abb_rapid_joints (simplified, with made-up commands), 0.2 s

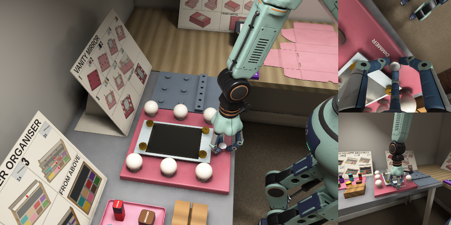R joints -16 30 127 -8 16 -87, 350 106 40, 0 0 -100, -35 94 0, 26, tips 0 -20 146, 18 11 146, -18 12 146. Torso joints 276. Base. Camera 407 822 841, 12 -72 -68, -99 -17 1
MoveAbsJ [-15.6,30.3,126.6,-8.2,15.5,-87.1], v10, fine, tool0;
g_MoveTo 26.2;
Set_thumb [0.0,-20.5,145.8];
Set_index [18.2,11.0,146.1];
Set_middle [-17.6,12.4,145.6];
Set_torso [276.4];
Set_base [0.0,0.0,0.0];

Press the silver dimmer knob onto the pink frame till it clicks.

MoveAbsJ [-15.7,28.7,127.0,-7.7,16.8,-87.5], v60, fine, tool0;
g_MoveTo 30.9;
Set_thumb [0.0,-24.6,145.8];
Set_index [20.9,13.0,146.0];
Set_middle [-20.5,13.9,145.4];
